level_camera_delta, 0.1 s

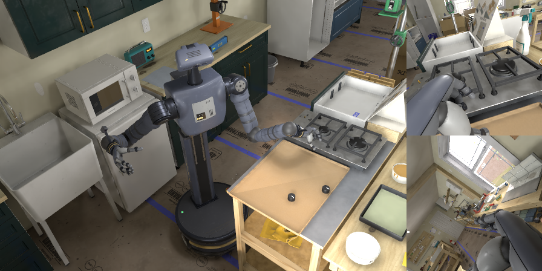R -412 1010 1113, 96 -7 -26, -26 1 -97, 96, tips 15 -12 123, 21 106 124, 4 106 125, -13 107 122, -28 104 102. L 469 1289 1414, 44 88 -18, -61 15 -78, 38, tips 15 -10 124, 14 -83 126, 6 -44 75, -10 -40 66, -21 -39 59. Base. Camera 2269, -7 63 77, 99 11 0

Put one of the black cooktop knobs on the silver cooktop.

R500500500 L490506449492503497499t500499500i500500500m500501499r500500500l500500500 B500500500
